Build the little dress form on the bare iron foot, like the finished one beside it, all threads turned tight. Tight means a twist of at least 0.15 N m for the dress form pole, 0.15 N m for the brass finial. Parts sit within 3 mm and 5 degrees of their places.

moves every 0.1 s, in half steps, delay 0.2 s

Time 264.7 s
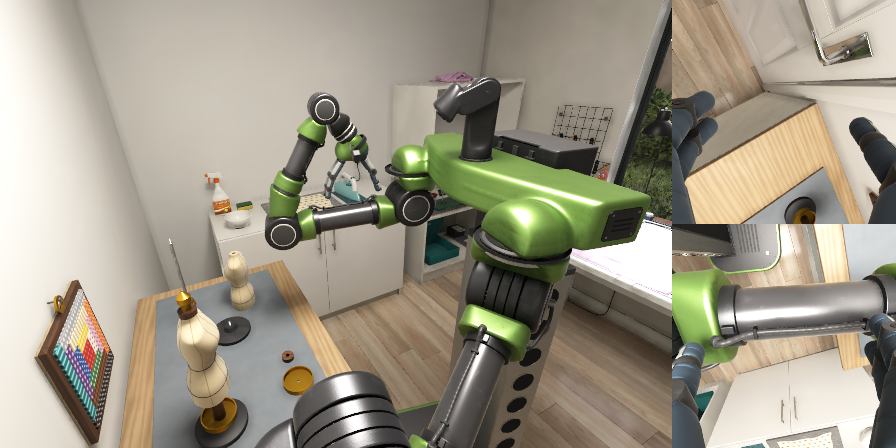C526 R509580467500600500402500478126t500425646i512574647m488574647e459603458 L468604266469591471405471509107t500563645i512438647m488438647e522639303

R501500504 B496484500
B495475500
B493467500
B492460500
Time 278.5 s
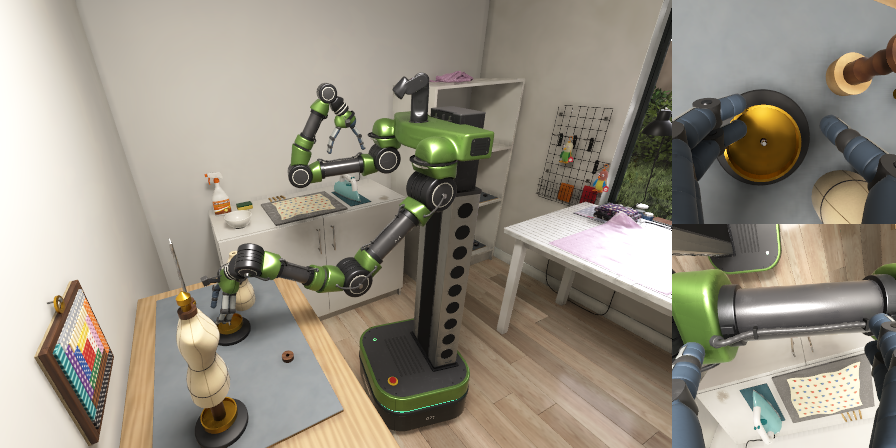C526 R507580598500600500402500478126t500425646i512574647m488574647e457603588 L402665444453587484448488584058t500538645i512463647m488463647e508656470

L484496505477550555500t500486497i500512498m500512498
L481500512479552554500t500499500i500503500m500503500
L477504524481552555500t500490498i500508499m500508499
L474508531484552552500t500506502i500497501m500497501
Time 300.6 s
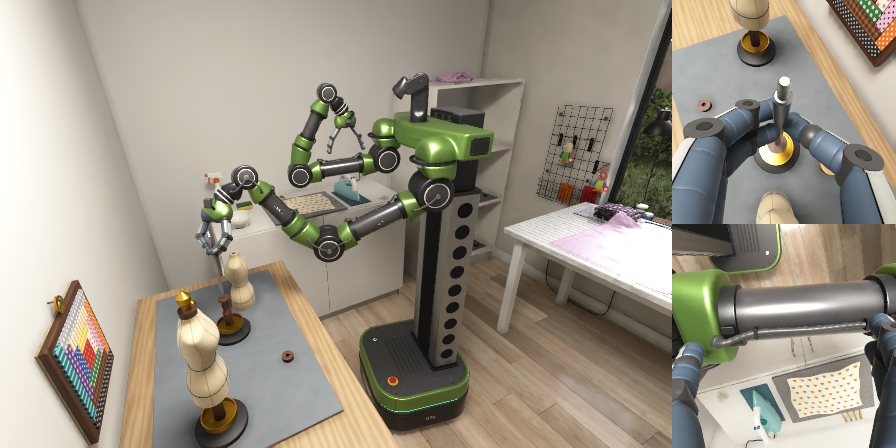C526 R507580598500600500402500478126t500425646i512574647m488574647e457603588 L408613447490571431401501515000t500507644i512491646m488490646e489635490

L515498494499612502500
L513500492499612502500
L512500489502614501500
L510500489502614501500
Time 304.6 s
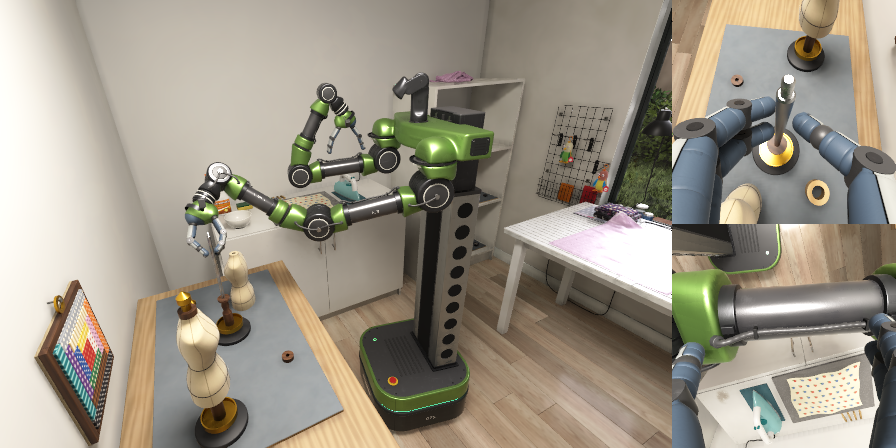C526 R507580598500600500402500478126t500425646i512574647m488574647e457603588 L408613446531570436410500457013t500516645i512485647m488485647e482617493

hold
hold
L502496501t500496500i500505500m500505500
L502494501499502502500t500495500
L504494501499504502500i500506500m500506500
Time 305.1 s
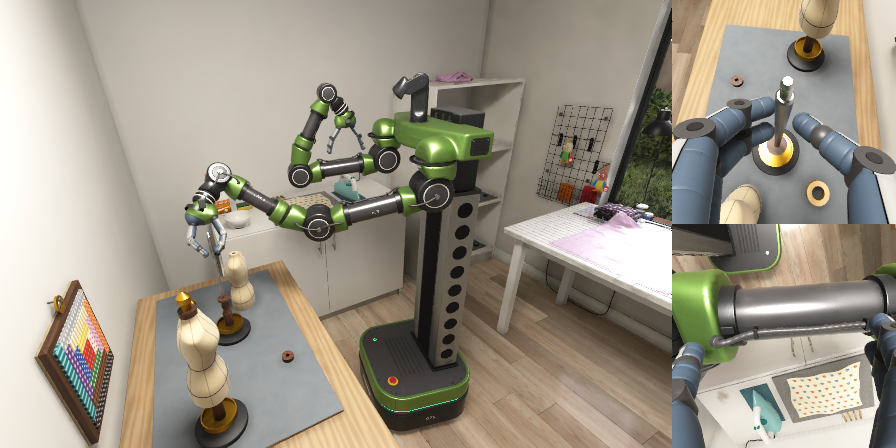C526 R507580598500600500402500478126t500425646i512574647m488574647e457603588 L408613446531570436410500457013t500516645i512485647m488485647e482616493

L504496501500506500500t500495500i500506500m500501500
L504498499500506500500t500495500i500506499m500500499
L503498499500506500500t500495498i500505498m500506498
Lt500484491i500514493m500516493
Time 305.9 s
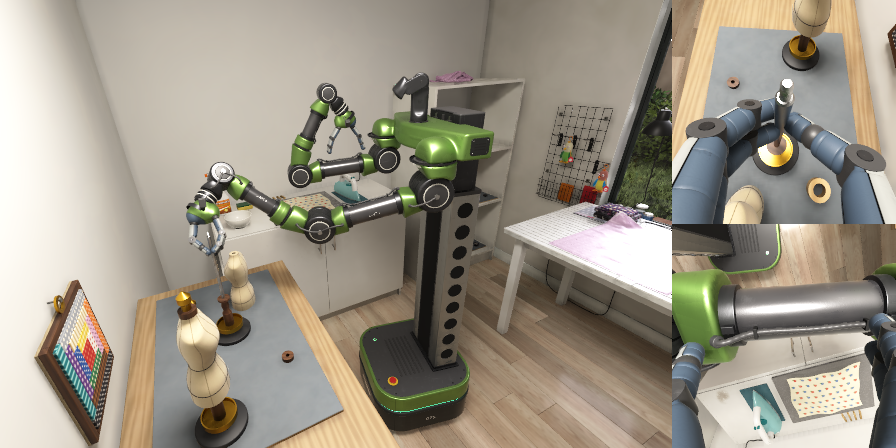C526 R507580598500600500402500478126t500425646i512574647m488574647e457603588 L408613446526571434407500464000t500508644i512493646m488490646e483620493

L512498502500588500500t500480489
L515498501499604502500
L515498501499612502500t500478487i500518490m500521490
L515498499499614502500t500476485i500521488m500524488
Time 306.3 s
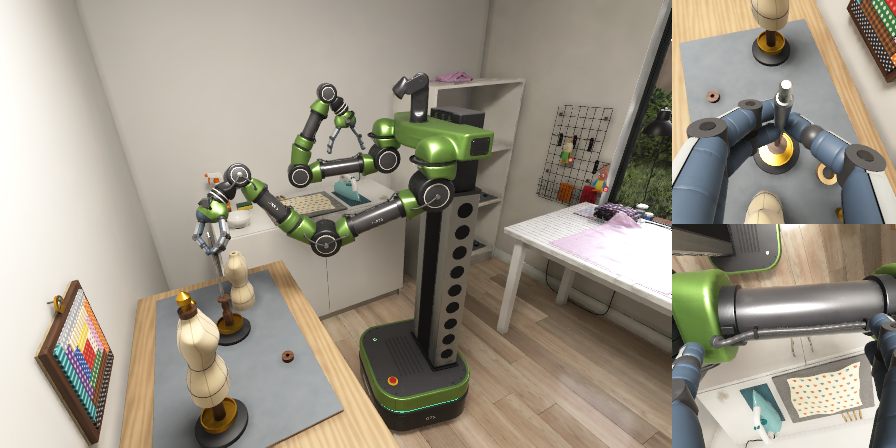C526 R507580598500600500402500478126t500425646i512574647m488574647e457603588 L408613446501571430400501499000t500508644i512493646m488490646e487630491

L514498496499612502500t500473483i500523487m500526487
L513498494499612502500t500472481i500524486m500527486
L513498494500612500500
L511498491500614500500
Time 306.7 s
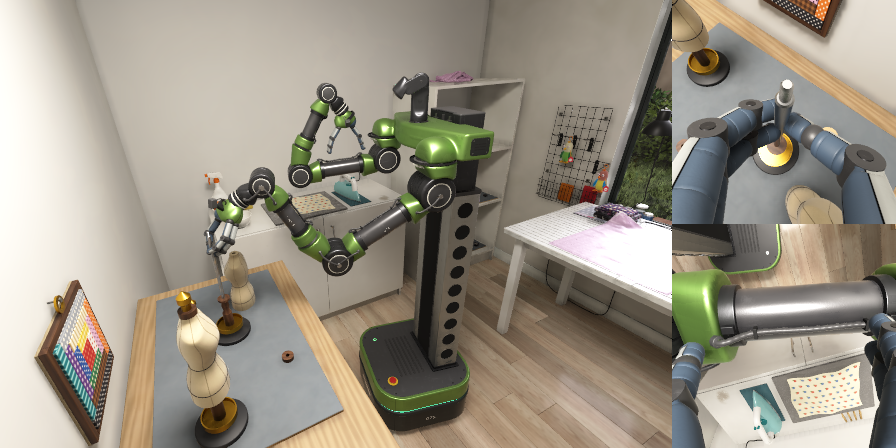C526 R507580598500600500402500478126t500425646i512574647m488574647e457603588 L409613447458571443420500560000t500508644i512494646m488491646e494643481

L510498489500612500500
L510498489502602501500
L508498490504584501500
L506498494504556501500
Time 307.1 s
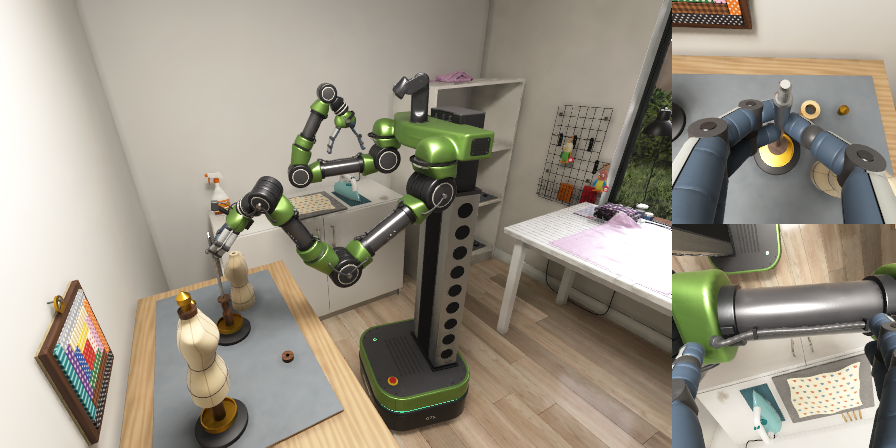C526 R507580598500600500402500478126t500425646i512574647m488574647e457603588 L410613446431571484478501598000t500508644i512494646m488491646e500641461

hold
hold
L503498499500502500500
hold
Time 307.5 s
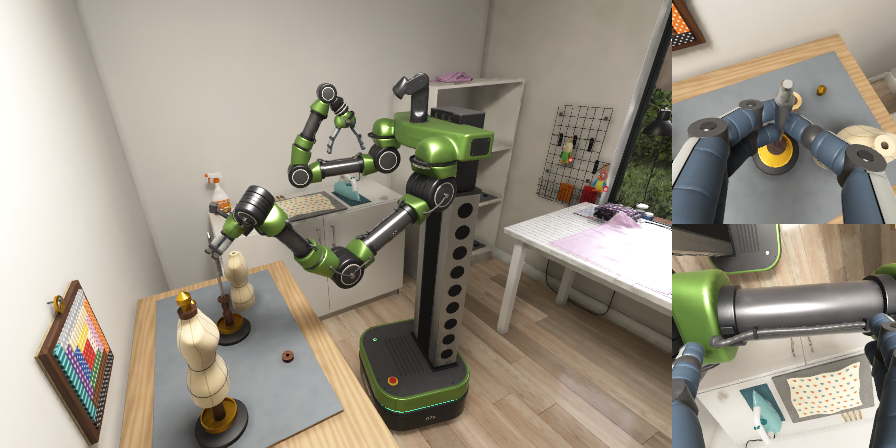C526 R507580598500600500402500478126t500425646i512574647m488574647e457603588 L410613446429571502502500600000t500508644i512494646m488491646e500637456

hold
L503496499500498500500t500485492i500512494m500514494
L502496501500492500500t500499500i500501500m500501500
L503496503500472500500t500501500i500499500m500498500
L502498507499446502500t500502500i500497500m500497500
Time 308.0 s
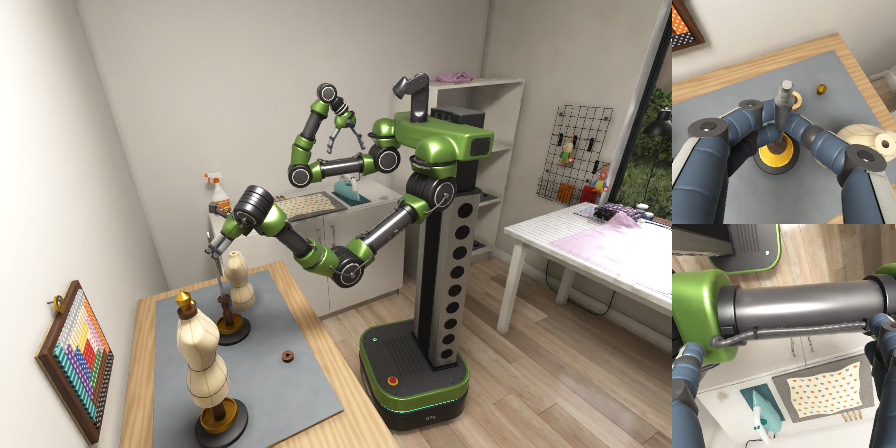C526 R507580598500600500402500478126t500425646i512574647m488574647e457603588 L410613446430571501502500600000t500509644i512494646m488491646e500636456

L499498508499418502500t500502499i500496499m500496500
L497498509499398502500t500502499
L496496511501388503500
L496496511499386502500
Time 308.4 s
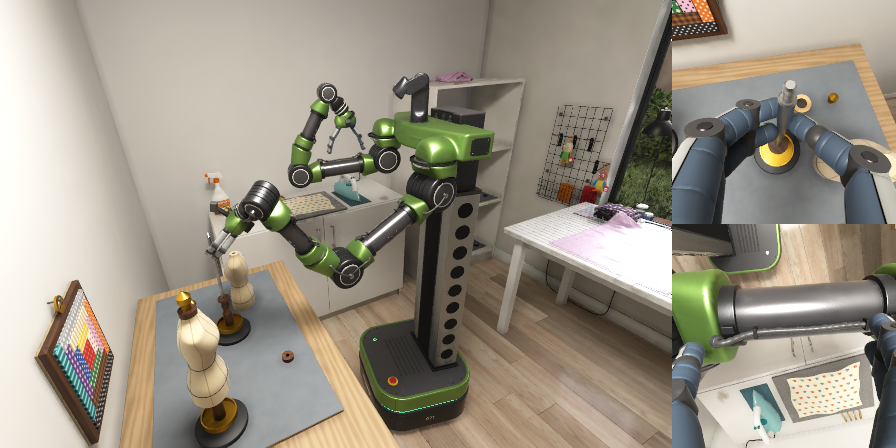C526 R507580598500600500402500478126t500425646i512574647m488574647e457603588 L410613446432571484477501597006t500512645i512491646m488488646e500641461

L494496511499386502500i500498500
L493498508497386501500t500501501i500497501
L492498506497382501500t500502501i500497501m500499500
L492496504497378501500
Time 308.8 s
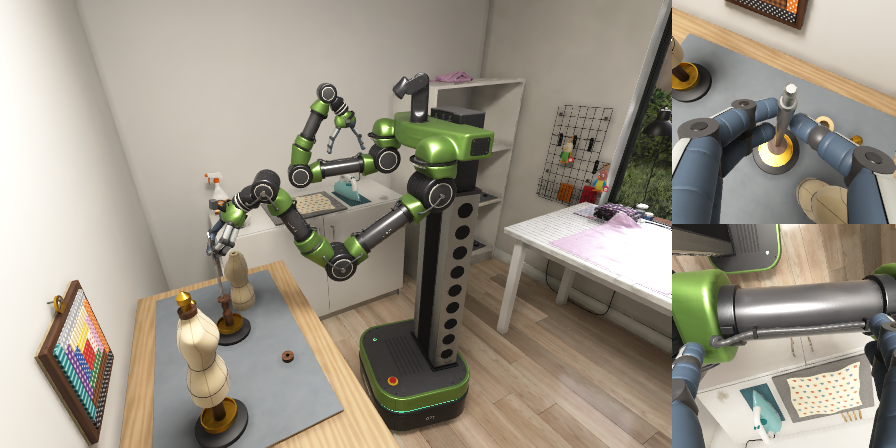C526 R507580598500600500402500478126t500425646i512574647m488574647e457603588 L409613446455571446424500564009t500513644i512489646m488486646e496643477

L490496503497382501500t500502501i500498500
L491496501497390501500
L494496500497410501500
L498496499498432499500
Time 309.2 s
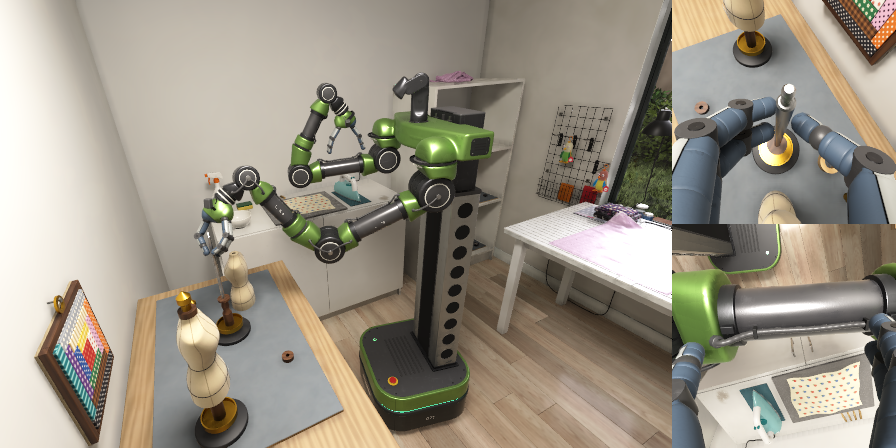C526 R507580598500600500402500478126t500425646i512574647m488574647e457603588 L408613446499572430400500502012t500515645i512486647m488485646e488633490

L501496498498460499500
hold
hold
hold
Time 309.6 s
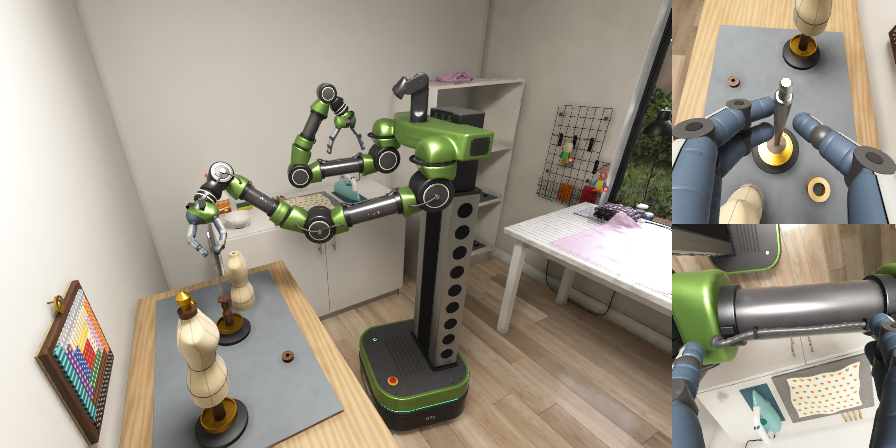C526 R507580598500600500402500478126t500425646i512574647m488574647e457603588 L408612446530571436409500458014t500516645i512485646m488485646e482616493

hold
L504500501500502500500t500496500i500504500m500504500
L504500499500504500500t500495500i500505500
Lt500495500m500504500
L504498499500506500500t500495500i500505500m500505500
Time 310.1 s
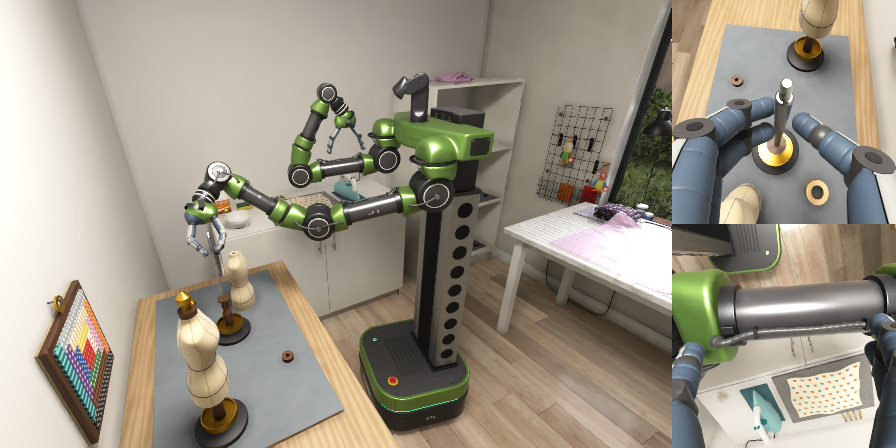C526 R507580598500600500402500478126t500425646i512574647m488574647e457603588 L408613446531571436410500457011t500514645i512486646m488487646e482616493

Lt500495500i500505500m500500501
L504498499500506500500t500499500i500502500
L504498499500506500500t500488494i500509496m500510496
L504500499500508500500t500477486i500518490m500520490
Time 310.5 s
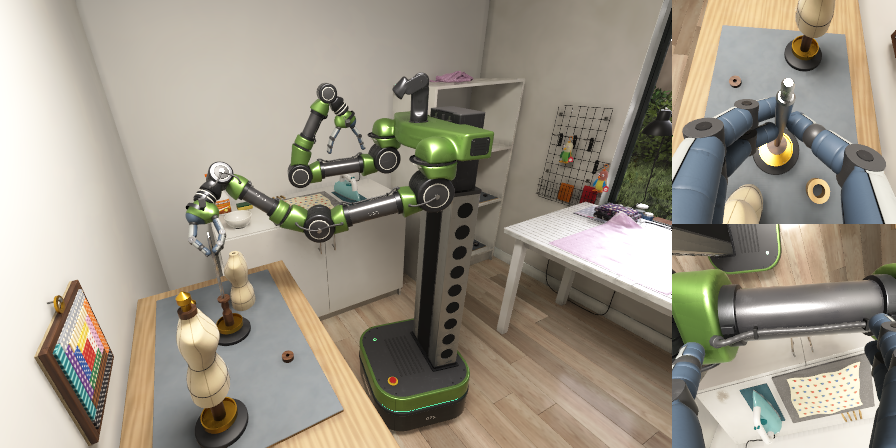C526 R507580598500600500402500478126t500425646i512574647m488574647e457603588 L408613446529571435409500460004t500510646i512490647m488489647e482617493

L504500499500520500500t500475484i500520489m500521489
L506498502499538502500t500479487i500517491m500518491
L509498503499564502500t500479488m500519491
L514498503499586502500
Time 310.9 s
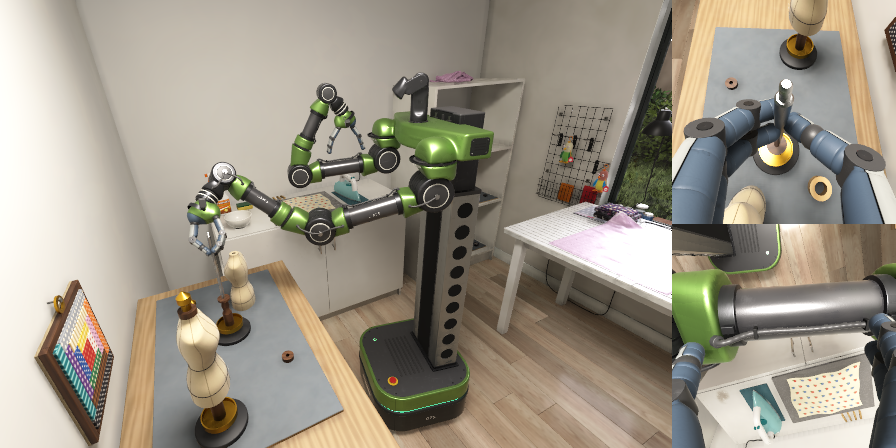C526 R507580598500600500402500478126t500425646i512574647m488574647e457603588 L408613446522571433405500470000t500508644i512492646m488490646e484623493

L515498501500604500500
L515498501500612500500t500476486i500519490m500521490
L515498499497614501500t500473484i500521489m500523488
L516498497499612502500t500471481i500523487m500526486
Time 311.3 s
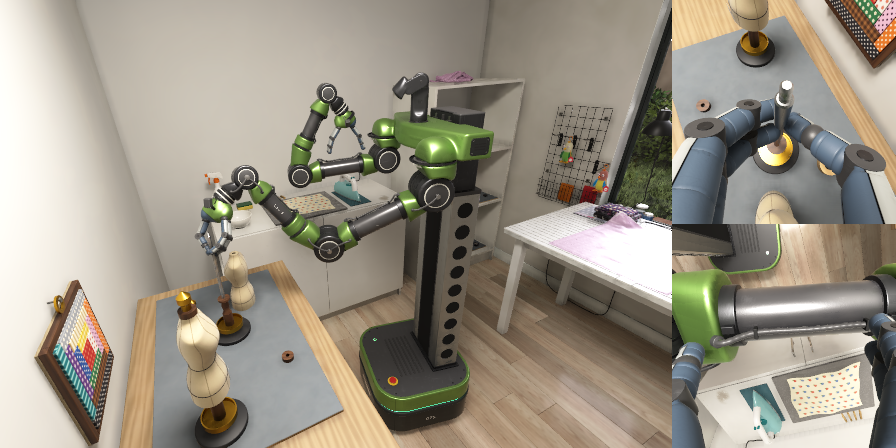C526 R507580598500600500402500478126t500425646i512574647m488574647e457603588 L408613446490571431401500515000t500508644i512492646m488490646e489635490

L515498494499612502500
L513498492500612500500
L511498491500614500500
L512498489502612501500
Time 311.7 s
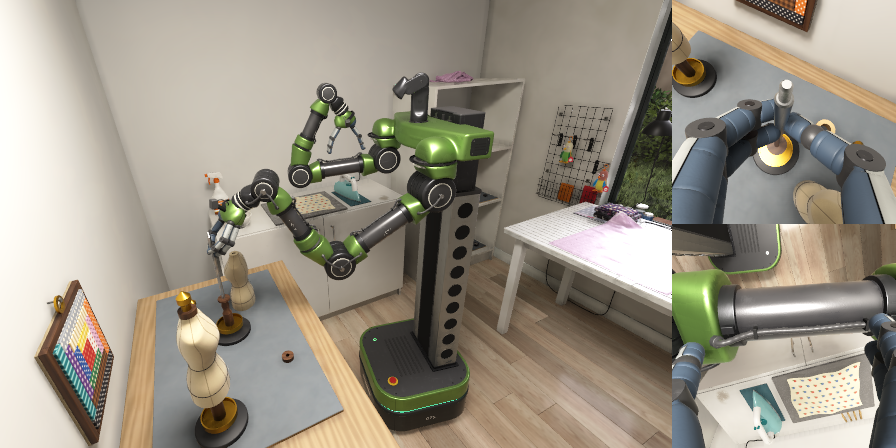C526 R507580598500600500402500478126t500425646i512574647m488574647e457603588 L409613447450571450430500572000t500508644i512493646m488490646e496644477

L510498489502602501500
L508498490502584501500
L506498494502556501500
hold
